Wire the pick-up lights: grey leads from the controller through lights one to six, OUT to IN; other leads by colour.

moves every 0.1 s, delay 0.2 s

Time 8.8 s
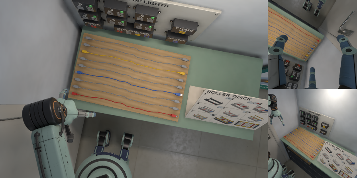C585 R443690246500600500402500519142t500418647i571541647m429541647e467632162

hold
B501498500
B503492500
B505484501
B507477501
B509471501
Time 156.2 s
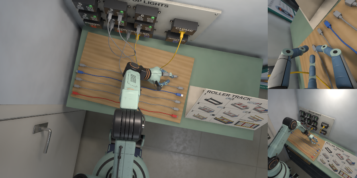C585 R554772289584554495445584495025t500479646i518510647m482511646e496670234

R504508506503505500500
hold
hold
hold
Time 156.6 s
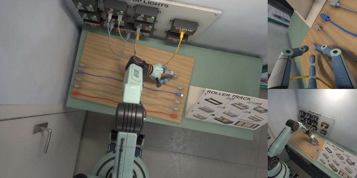C585 R556776293583555489446584507025t500479646i518510647m482511646e498678239

hold
R508503501501500499500
R515507501501499499500
R516510500
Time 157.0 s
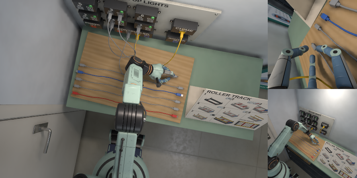C585 R556776293583555489446584506025t500479646i518510647m482511646e498679239

R513510499
R508510499
R503508500
R501504500
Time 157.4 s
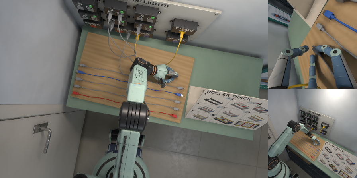C585 R562780293583554490446584507025t500479646i518510647m482511646e501681240

hold
hold
Ri501501500
hold
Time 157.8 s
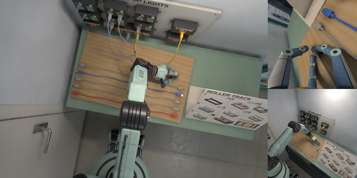C585 R563782293583554490446584507025t500479646i517510646m482510646e502683241

hold
hold
Ri501501501
hold
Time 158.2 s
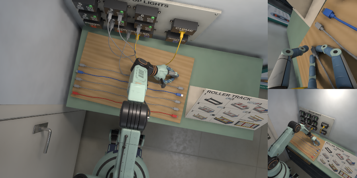C585 R563782293583554490446584507025t500479646i518510646m482510646e502683241

Ri502501501
hold
Ri502502501
hold
R500500500500503500500
R500500501500510500500
R500501502500513500500
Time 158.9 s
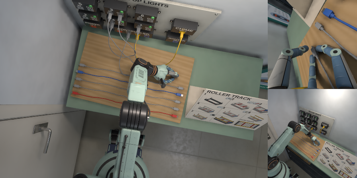C585 R563782293583554490446584507025t500479646i518510647m482510646e502683241

R500501502500508500500
hold
Ri500503500
Ri500503500
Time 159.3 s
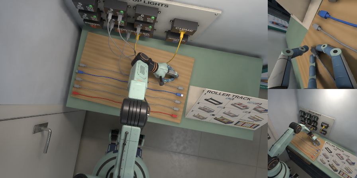C585 R563782293581554479448584514025t500479646i519509647m482510646e502688243

hold
Ri499504500
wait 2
Rt500505500i496500500m503498500
Ri496499500
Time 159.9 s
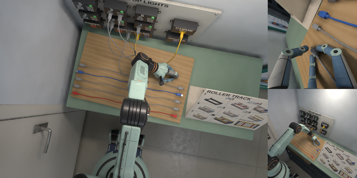C585 R563782293581554479448584514025t500479646i519510646m482510646e502688243

Rm504498500
R500500500t500505500i496498500m504498500
Ri496498500m504498500
Ri499499500m501499500
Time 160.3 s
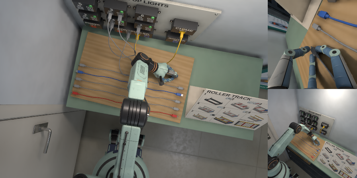C585 R563782293581554479448584514018t500484646i516509646m485509646e502688243

Rt500503498i494497497m506497497
Rt500509496i487493493m514493493
R500498500t500514492i480489487m521489487
R499495500t500514492i478489486m522489486
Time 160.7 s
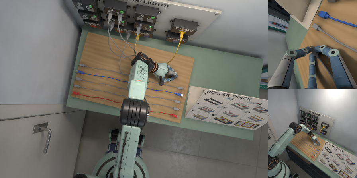C585 R563782293581554479448584514012t500489645i514507646m486507646e502688243

R497491500t500510494i479491487m521491487
R496487501
R496487501
R498493500
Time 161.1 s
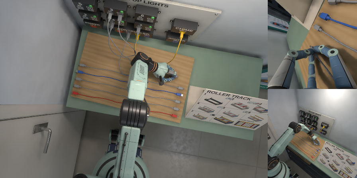C585 R562779293581554479448584514004t500495642i513504645m488504645e502686243

Rt500508495
hold
hold
R491494500500499500500
R482488500500498500500
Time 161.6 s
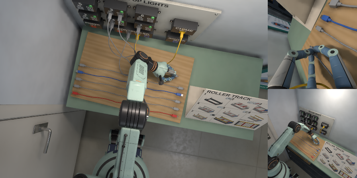C585 R562776293581554479448584514004t500495642i513504645m488504645e501684242

R472483497499494500500
R466481495497490500500
R460479493496487500500
R456478492496485500500
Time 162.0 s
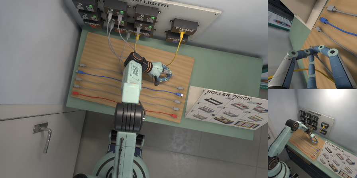C585 R553771292583554484447584509004t500495642i513504645m488503645e497679240

R454477492496484499500
R454477492496484499500
R455477492496484499500
R455477492496484499500
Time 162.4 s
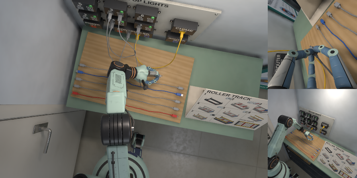C585 R536762290585553499447585494004t500495642i513504645m488503645e487666231

R455477494496483499500
R455478497497483498500
R455479503497483498500
R456481509496483498500
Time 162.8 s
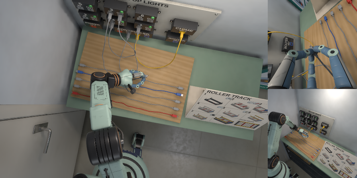C585 R514751287583551520454585474004t500495642i513504645m488503645e479655220

R457483514496483498500
R458485520497482497500
R461487526498482497500
R462489531498483498500
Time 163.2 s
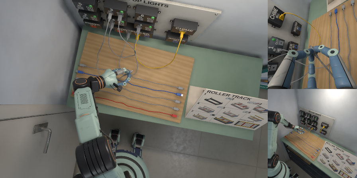C585 R494743292578550538466585459004t500495642i513504645m488503645e473650213

R464491534497483497500
R465492536498483497500
R465492537498483497500
R466492537499483497500
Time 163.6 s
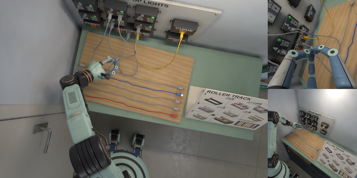C585 R477738306568549555481584449004t500495642i513504645m488503645e469651213

R466491537499482497500
R467492536499482497500
R470493538499482497500
R474496539499483497500
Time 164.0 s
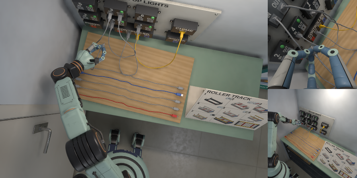C585 R462734323554548569499583444004t500495642i513504645m488503645e465655217

R484499539500484497500
R494502536500486497500
R501503530500489498500
R504503522501492499500
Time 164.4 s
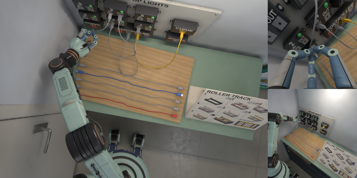C585 R452733340539547579517581444004t500495642i513504645m488503645e463661222

R504502512
R502501504500498500500
hold
hold
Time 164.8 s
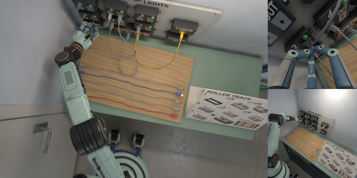C585 R452734348532546583523581446004t500495642i513504645m488503645e465664226

hold
hold
hold
hold
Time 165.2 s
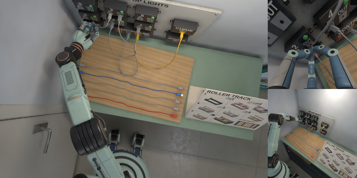C585 R452734348532546583523581446004t500495642i513504645m488503645e465664226

hold
R501501501499501500500
R502501502498502500500
R502501503498501500500
R502501503498501500500
R501500503
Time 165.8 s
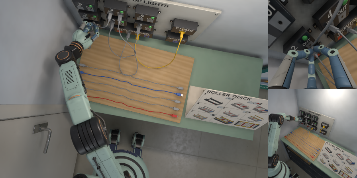C585 R453735348533548581523580444004t500495642i513504645m488503645e465665226

R501499503
R501499503
R501500503
R500500502
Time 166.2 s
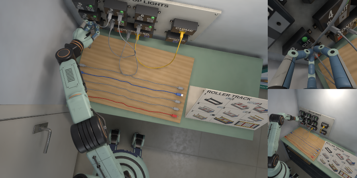C585 R454735349534549580522579443004t500495642i513504645m488504645e465666227

hold
hold
hold
R501500503500499500500
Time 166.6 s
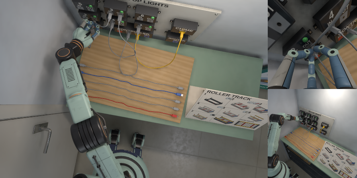C585 R454735350534549580522579443004t500495642i513504645m488504645e465666228

R501501505
R501501506
R502501507i479491488
R502501506
R502502506
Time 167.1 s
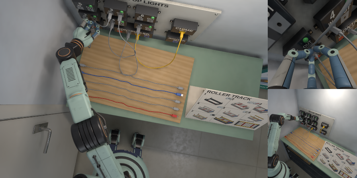C585 R454735350533549581522579443004t500495642i513504645m488504645e465667228

R502502507t500507496
R502502508
hold
hold
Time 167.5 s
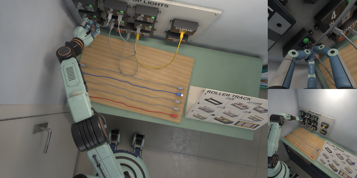C585 R454735351533549581523579443003t500497641i513504645m488504645e465667229

hold
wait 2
R501501503
R500500500
hold
